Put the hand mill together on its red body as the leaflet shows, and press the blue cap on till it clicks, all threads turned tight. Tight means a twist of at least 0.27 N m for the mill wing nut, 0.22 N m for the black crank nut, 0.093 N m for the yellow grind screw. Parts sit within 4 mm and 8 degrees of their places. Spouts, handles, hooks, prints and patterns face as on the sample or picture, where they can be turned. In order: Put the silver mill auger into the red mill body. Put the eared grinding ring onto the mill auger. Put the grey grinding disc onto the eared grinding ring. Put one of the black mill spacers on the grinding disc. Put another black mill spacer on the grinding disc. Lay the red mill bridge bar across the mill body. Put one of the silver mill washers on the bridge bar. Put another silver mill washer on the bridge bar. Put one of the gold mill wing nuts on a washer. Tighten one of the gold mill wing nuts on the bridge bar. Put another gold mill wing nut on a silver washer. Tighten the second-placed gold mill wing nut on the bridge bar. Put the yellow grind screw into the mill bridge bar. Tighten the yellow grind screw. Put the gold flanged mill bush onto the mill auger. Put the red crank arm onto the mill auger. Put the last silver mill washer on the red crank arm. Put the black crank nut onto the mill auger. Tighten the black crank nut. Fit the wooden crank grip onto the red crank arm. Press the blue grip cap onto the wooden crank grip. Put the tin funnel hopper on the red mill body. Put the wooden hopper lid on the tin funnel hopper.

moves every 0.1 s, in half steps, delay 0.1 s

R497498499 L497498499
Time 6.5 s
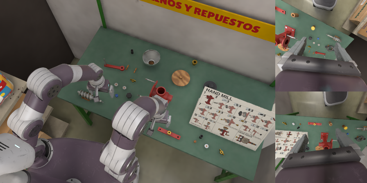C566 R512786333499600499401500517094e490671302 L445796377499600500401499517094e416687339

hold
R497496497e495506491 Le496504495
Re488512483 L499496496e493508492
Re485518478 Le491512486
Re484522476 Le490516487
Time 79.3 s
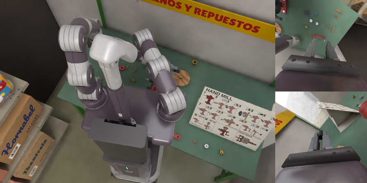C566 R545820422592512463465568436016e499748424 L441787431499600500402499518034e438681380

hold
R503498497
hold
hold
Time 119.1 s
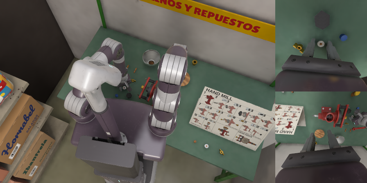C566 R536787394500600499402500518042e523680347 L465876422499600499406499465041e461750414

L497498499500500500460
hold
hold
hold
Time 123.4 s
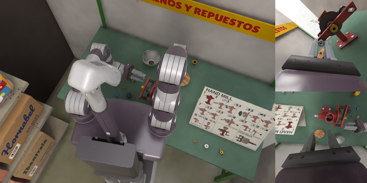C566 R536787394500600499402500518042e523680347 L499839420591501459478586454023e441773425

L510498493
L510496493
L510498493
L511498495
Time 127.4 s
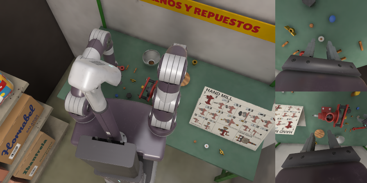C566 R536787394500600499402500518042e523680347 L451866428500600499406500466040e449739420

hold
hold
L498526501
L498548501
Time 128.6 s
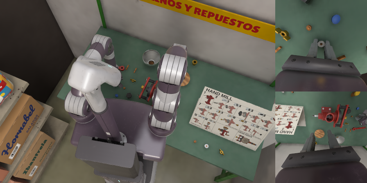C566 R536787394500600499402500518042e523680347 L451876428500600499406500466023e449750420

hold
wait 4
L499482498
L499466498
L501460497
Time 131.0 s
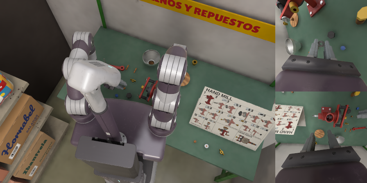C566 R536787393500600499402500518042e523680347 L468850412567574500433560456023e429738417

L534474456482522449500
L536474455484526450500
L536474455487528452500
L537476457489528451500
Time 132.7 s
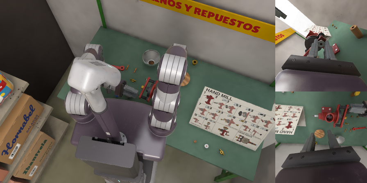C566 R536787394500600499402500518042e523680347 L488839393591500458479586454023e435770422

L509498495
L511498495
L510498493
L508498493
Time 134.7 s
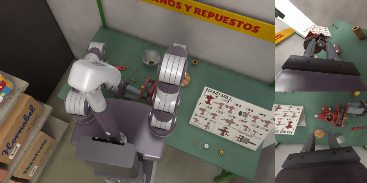C566 R536787394500600499402500518042e523680347 L491839392591500459479586454033e439771426

L462504525526498511500
L470510526543498518500
L480514529556498524500
L485516532563500526500
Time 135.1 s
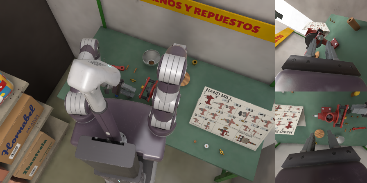C566 R536787394500600499402500518042e523680347 L483840397591513462474592469033e430765428

L487516538567502527500
L489516539569506527500
L492516540569510527500
L493516538569514527500
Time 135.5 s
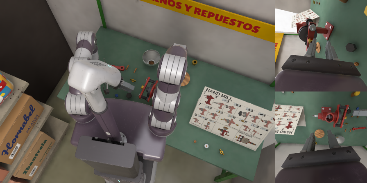C566 R536787394500600499402500518042e523680347 L480844404586545475457589514033e431750427

L495516537568520529500
L497516537568528531500
L497514537566534532500
L497514537563538535500
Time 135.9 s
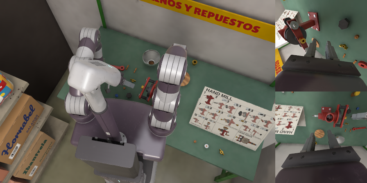C566 R536787394500600499402500518042e523680347 L479848413572569492448561560033e438739423

L496514535559542536500
L498516534558546538500
L497516532554550540500
L497514532547552542500
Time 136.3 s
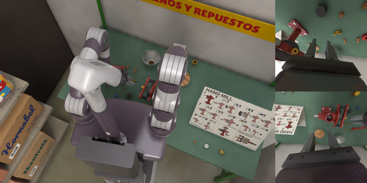C566 R536787394500600499402500518042e523680347 L479851420553584508462516591033e448733417

L499514532541552544500
L499514530537552543500
L500516525528552544500
L500516525519550540500
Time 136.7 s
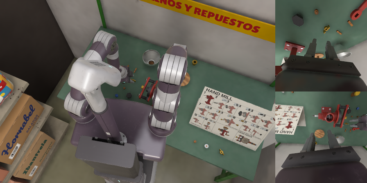C566 R536787394500600499402500518042e523680347 L478855427532593519501480598033e457732410

L500520525508546537500
L501526525494536533500e523526507
L503534522477518528500e523536526
L502536518471506522500e516544531
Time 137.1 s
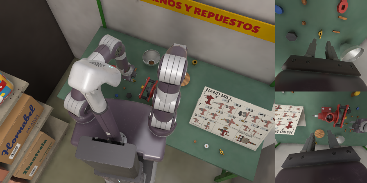C566 R536787394500600499402500518042e523680347 L479860432512598517538480590033e463736408

L499534509475502514500e508544525
L498524501486504509500
L497510499495502504500
hold
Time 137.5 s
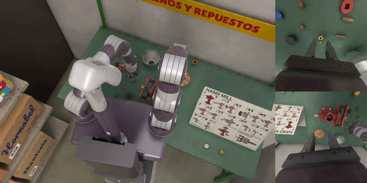C566 R536787394500600499402500518042e523680347 L479867435500600500542500591033e466744413

hold
hold
L498516501
L497532499
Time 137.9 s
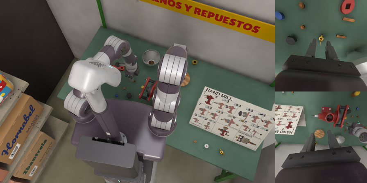C566 R536787393500600499402500518042e523680347 L479867435500600499542501591033e466745413

L497536497
L499532498
L499528498
L499524498
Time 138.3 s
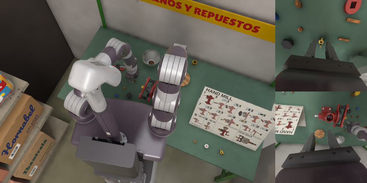C566 R536787394500600499402500518042e523680347 L479874435500600499542501591033e466751414

L500514500
hold
L497498499
L497498499500498500467
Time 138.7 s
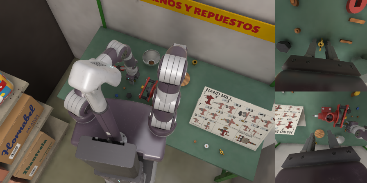C566 R536787394500600499402500518042e523680347 L479878435500600499542501591033e466755415

hold
hold
L499498498
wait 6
L497498499
hold
hold
hold
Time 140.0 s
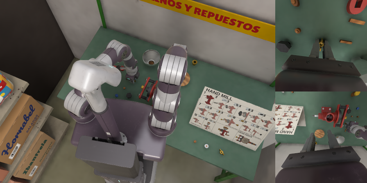C566 R536787394500600499402500518042e523680347 L479878435500600499542501591017e466755415

L499476498
L499454498502502499500
L500450500509504495500
L502458499517504488500
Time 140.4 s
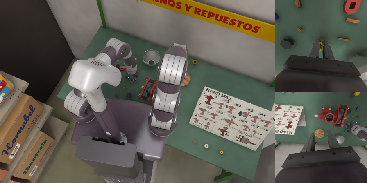C566 R536787394500600499402500518042e523680347 L479872435501600501543499591017e466750414

Re501500504 L505458503530504482500e484460469
L507456502538508475500e478464463
Re501498504 L510456499534522468500e471468486
L516460491524536461500
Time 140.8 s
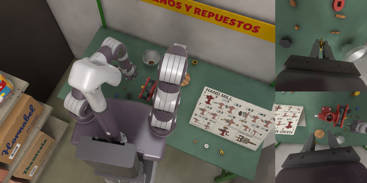C566 R536787394500600499402500518042e523680347 L480863436516596522545473585017e463741409

L519464488513544456500
L521464485507544454500
L517466482505546455500
L517468480505548455500
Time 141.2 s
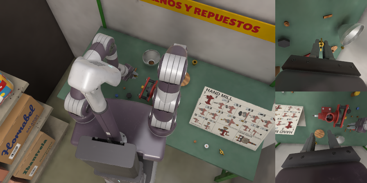C566 R536787394500600499402500518042e523679347 L484856433551584520556450566017e453738413

L517468482508550453500
L516470483513550456500
L515470481518552457500
L515472481524554457500
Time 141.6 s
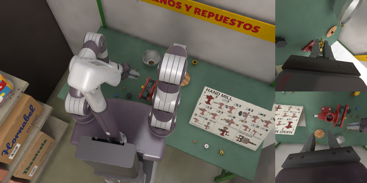C566 R536787394500600499402500518042e523679347 L488849429578562502556428541017e442744419

L515474481528554456500
L515476481532552454500
L514476479533546452500
L517476480532540448500
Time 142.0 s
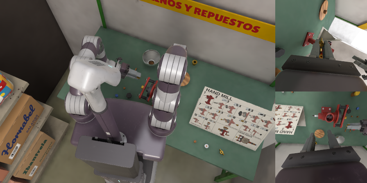C566 R536787394500600499402500518042e523679347 L492843425591536478538408506017e437754423

L519478479529532447500
L519480481528524447500
L518486484520516458500
L515490489514510471500
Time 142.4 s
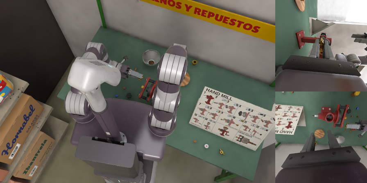C566 R536787394500600499402500518042e523679347 L495839421592507462500402482017e438768423

L510496493508504485500
hold
L499498498
L499498498500500500500
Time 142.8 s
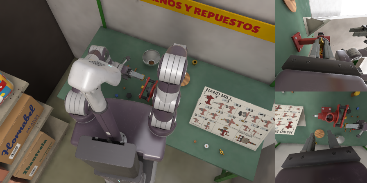C566 R536787394500600499402500518042e523679347 L497839420591500459490403478017e440774422

hold
L500498500503500497500
L500498500505500496500
L500498500508500498500
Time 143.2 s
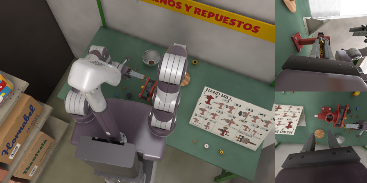C566 R536787394500600499402500518042e523679347 L497839420591499459489403476017e440774422

L499498498508500498500
L499498498508500498500
L501500497507500496500
L505500496
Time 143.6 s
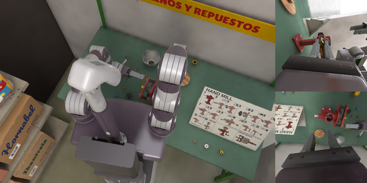C566 R536787394500600499402500518042e523679347 L497839421591500459487405471017e440774422

L507498496502500499500
L509498495
L508498493
L510498493
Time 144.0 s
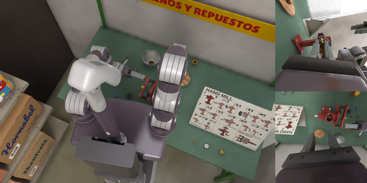C566 R536787394500600499402500518042e523679347 L499839420591500459486406470017e441774422

L512498492
L499498498
hold
hold
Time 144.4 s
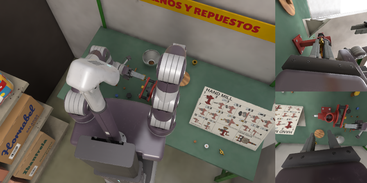C566 R536787394500600499402500518042e523679347 L499839420591500459486406470017e441774422

hold
hold
hold
hold
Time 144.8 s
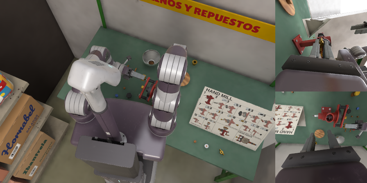C566 R536787394500600499402500518042e523679347 L499839420591500459486406470017e441774422

L497498497
hold
L501498496
L505498494
L508498493
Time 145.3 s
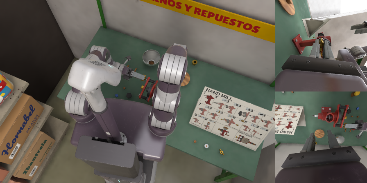C566 R536787394500600499402500518042e523679347 L499839420591500459486406470017e441774422

L509498495
L509498495
L507498496
L499498498
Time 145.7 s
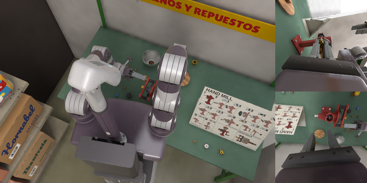C566 R536787394500600499402500518042e523679347 L500839419591500459487406470017e442774421

hold
hold
hold
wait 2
L499498498540500481500
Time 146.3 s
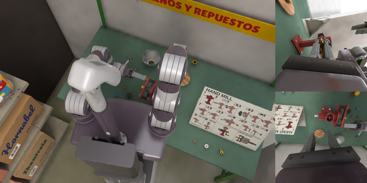C566 R536787394500600499402500518042e523679347 L500839419591500459487406470017e442774421

L499498498581500464500
L499498498598500457500
L499498498592500459523
L499496498561500473500
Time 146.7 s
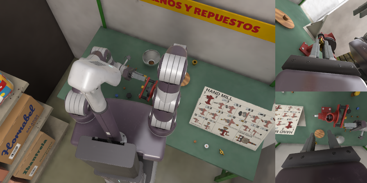C566 R536787394500600499402500518042e523679347 L500839419591500459469433432017e442775420

hold
L499498498
L497498499
L492492502491500505500
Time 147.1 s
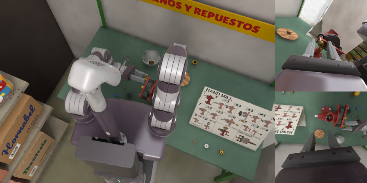C566 R536787394500600499402500518042e523679347 L500839419591499459462457418040e442775419

L487482506484502509500
L489470504488502508500
L496462499
L499472496
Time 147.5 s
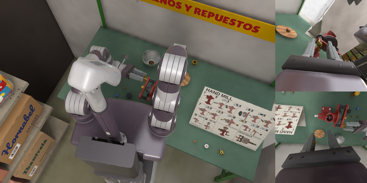C566 R536787394500600499402500518042e523679347 L499835420591500458464450421040e441771420

hold
L499498498499500498500
hold
L499496496498500501500
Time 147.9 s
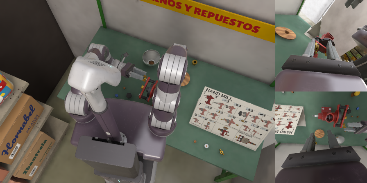C566 R536787394500600499402500518042e523679347 L499832420591500458464449422040e440768421

L495484485491500505500
L489476472485500507500
L485488465482500508500
L485508465480500508500
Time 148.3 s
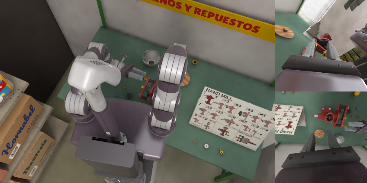C566 R536787394500600499402500518042e523679347 L498830417591500459466444425040e440764420

L485522467480500508500
L487530471480502508500
L493536485480502508500
L503536501480500508500
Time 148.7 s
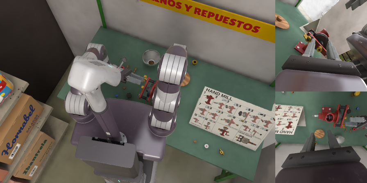C566 R536787393500600499402500518042e523679347 L495833411591500459470431434040e439767420

L510528520480500510500
L515516533480500510500
L518494538480500508500
L519476540480498508500
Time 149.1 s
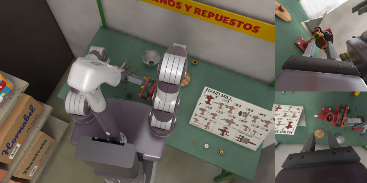C566 R536787394500600499402500518042e523679347 L496839414591500458475420445039e440774420

L518466538482498510500
L514462531482500510500
L505458511480500508500
L498458492480500508500
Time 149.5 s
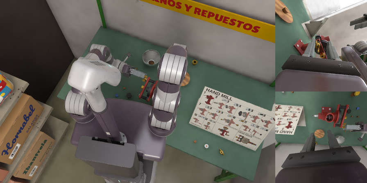C566 R536787394500600499402500518042e523679347 L500834422591501458481412457040e442770422

L490472476482500508500
L484488463482500508500
L481502458479500507500
L483512459480500508500
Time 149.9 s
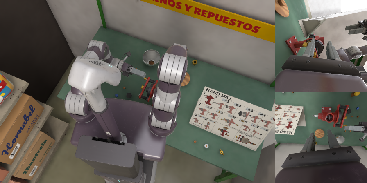C566 R536787394500600499402500518042e523679347 L499828419591501459487406470040e441763422

L487524471480502508500
L493532485480502508500
L504536505480500508500
L511532522480500510500
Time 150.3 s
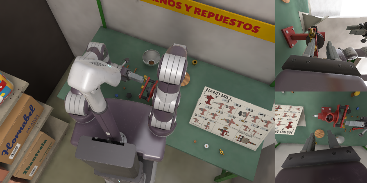C566 R536787393500600499402500518042e523679347 L496833413591500458493401485039e440766422

L517518534480500510500
L520502544480500508500
L521492546480500508500
L519484542482498510500
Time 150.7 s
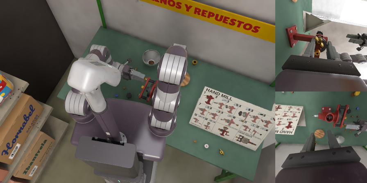C566 R536787393500600499402500518042e523679347 L499837420591500458500400500040e441773422

L513472527482498510500
L505460511482498508500
L496462489480500508500
L487472471480500508500
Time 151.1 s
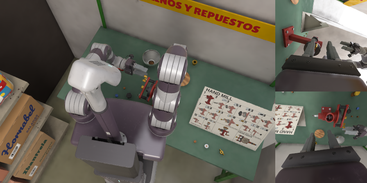C566 R536787394500600499402500518042e523679347 L502832426591500459507401514040e443769423

L482482462480500508500
L481488458480500508500
L484506463480502508500
L489524472480502508500
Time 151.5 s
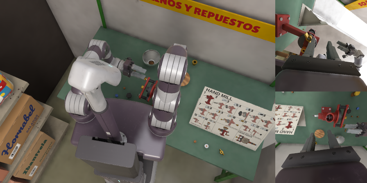C566 R536787394500600499402500518042e523679347 L499828419591501459513405528040e442762423

L497536490480502508500
L504540505480500508500
L511536522480500508500
L517528534482500508500
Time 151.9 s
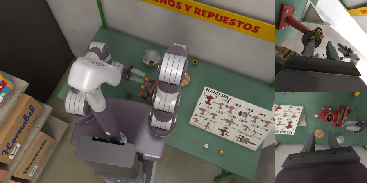C566 R536787394500600499402500518042e523679347 L498834417591500458519411542039e441769423

L519520542482500510500
L519508542480498510500
L515488535480498510500
L512470524482498508500
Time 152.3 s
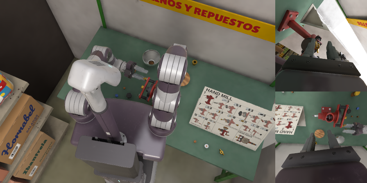C566 R536787394500600499402500518042e523679347 L502839425591500458525420554040e443776423

L504462505482498508500
L494462487480500508500
L488462474480500508500
L486468469480500508500
